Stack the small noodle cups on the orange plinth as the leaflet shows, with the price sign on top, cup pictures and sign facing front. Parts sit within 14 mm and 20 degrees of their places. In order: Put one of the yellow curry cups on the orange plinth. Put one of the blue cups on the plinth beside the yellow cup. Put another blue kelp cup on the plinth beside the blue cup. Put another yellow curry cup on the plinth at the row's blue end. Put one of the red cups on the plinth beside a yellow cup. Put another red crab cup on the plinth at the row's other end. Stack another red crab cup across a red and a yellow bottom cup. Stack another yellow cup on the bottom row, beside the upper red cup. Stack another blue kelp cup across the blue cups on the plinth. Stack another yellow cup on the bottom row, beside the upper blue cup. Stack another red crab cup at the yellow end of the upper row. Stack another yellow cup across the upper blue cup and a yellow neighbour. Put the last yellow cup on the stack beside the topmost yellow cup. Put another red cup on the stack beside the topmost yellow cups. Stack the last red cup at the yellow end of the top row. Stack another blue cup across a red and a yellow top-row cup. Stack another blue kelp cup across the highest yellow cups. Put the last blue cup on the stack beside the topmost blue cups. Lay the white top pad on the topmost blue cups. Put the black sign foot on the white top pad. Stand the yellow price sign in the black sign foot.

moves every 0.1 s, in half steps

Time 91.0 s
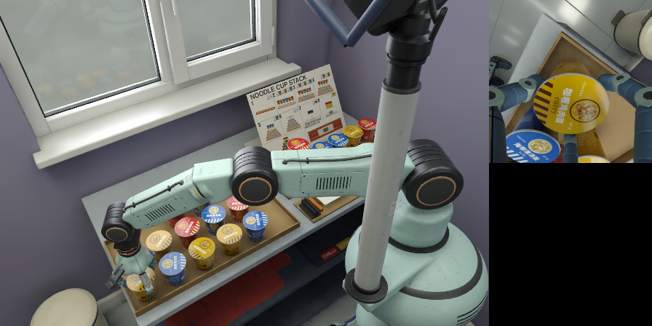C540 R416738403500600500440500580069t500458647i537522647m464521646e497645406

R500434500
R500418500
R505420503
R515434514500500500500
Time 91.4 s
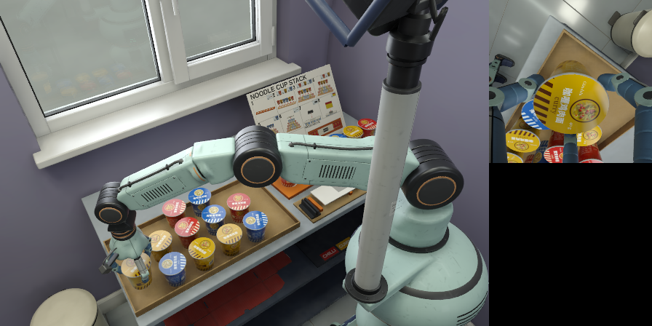C540 R416721403500600500440500580069t500458647i538522647m464521646e498632407

R528450526
R539460538500502500500
R552470550
R565474562499502498500
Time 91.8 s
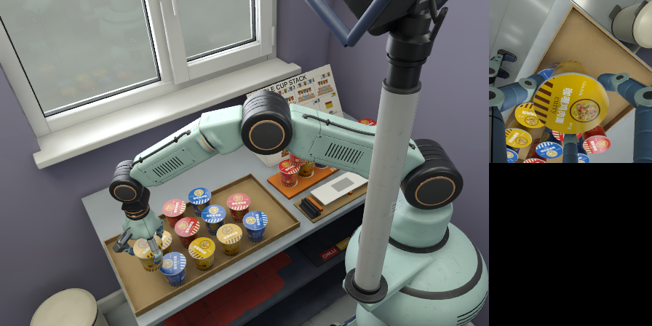C540 R426713413499600500440499580069t500458647i538522647m464521646e503614412

R578478573499504498500
R587480581502506499500
R590480584502506499500
R590480584
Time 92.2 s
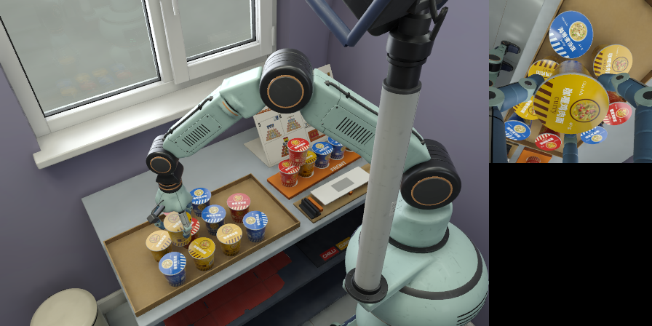C540 R445709431499600500444499583069t500458647i538522647m464521646e514596421

R590482584500504497500
R591482585500506497500
R589482587500508497500
R589482587500508497500
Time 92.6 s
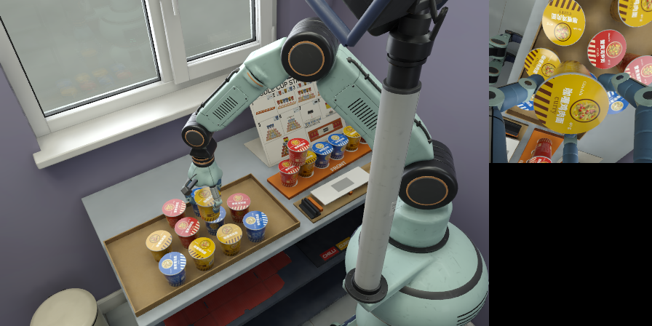C540 R465705450500600500448500585069t500458647i538522647m464521646e526585431

R590482584502506499500
R590482584502506499500
R589480587502508499500
R588482585500508497500
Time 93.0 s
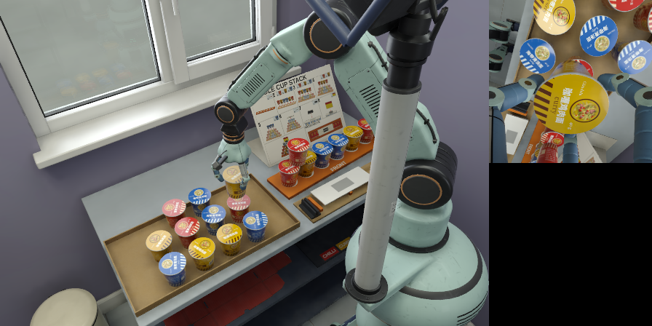C540 R485701468499600500452500588069t500458647i538522647m464521646e539577438

R588482585500506497500
R588482585502506499500
R589482587502508499500
R589482587500506497500
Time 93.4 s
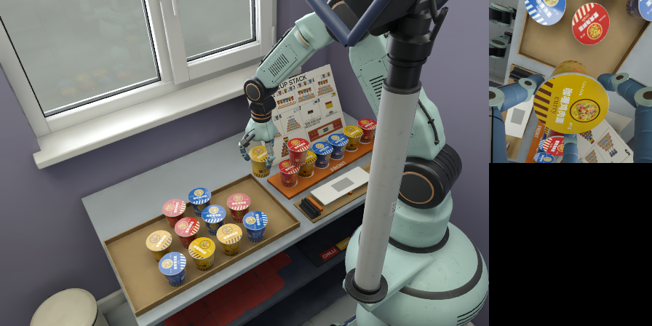C540 R505697487499600500457500590069t500458647i538522647m464521646e550573445

R587482586500506497500i488491497
R588484588502506499500
R591486588502506499500
R591490588502506499500
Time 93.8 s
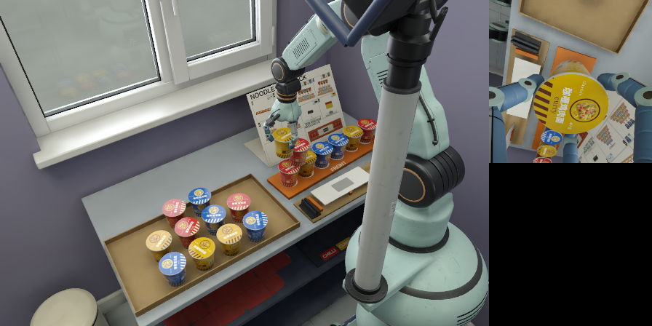C540 R525694506499600500461500592069t500458647i538521646m464521646e560572452

R588494585502506499500
R588496585502506499500
R580502579500504497500
R571508568500502497500
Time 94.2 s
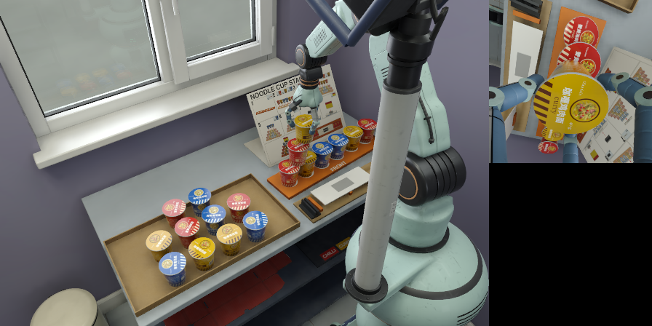C540 R543693523500600499464500593069t500458647i538521646m464521646e567575460

R559514558502502499500
R549522547502502499500
R536536535502502499500
R521552521
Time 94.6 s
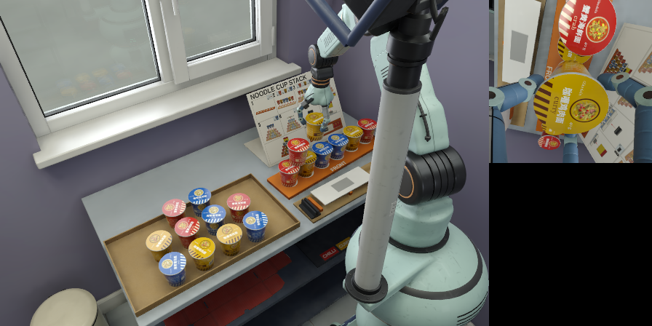C540 R553700533500600500465500594069t500458647i538521646m464521646e571580468

R508556509
R501550502
R500536500
R500516500
